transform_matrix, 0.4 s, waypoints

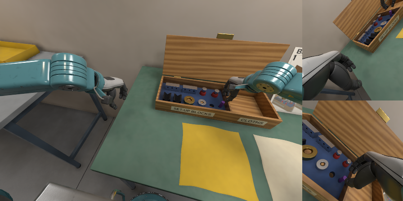R 593 -244 100, 4 0 -100, 100 -1 4, 24, tips 15 27 124, 21 66 125, 4 67 125. L 427 206 143, 0 0 -100, -98 18 0, 40, tips 15 -19 124, 21 -74 125, 4 -74 126. Base. Head 12 48. Camera 148 17 493, 66 14 -74, 21 -98 0
right matrix: 0.008 0.999 0.041 0.593 1.000 -0.008 0.001 -0.244 0.001 0.041 -0.999 0.100; gripper: 0.024; thumb: 0.015 0.027 0.124; index: 0.021 0.066 0.125; middle: 0.004 0.067 0.125
left matrix: -0.183 -0.983 0.001 0.427 -0.983 0.183 0.004 0.206 -0.005 -0.001 -1.000 0.143; gripper: 0.040; thumb: 0.015 -0.019 0.124; index: 0.021 -0.074 0.125; middle: 0.004 -0.074 0.126
base: 0.000 0.000 0.000
head: 0.211 0.836

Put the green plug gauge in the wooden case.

right matrix: 0.008 0.999 0.041 0.589 1.000 -0.008 0.000 -0.254 0.001 0.041 -0.999 0.114; gripper: 0.039; thumb: 0.015 0.019 0.124; index: 0.021 0.074 0.125; middle: 0.004 0.075 0.125
left matrix: -0.183 -0.983 0.001 0.427 -0.983 0.183 0.005 0.206 -0.005 0.000 -1.000 0.143
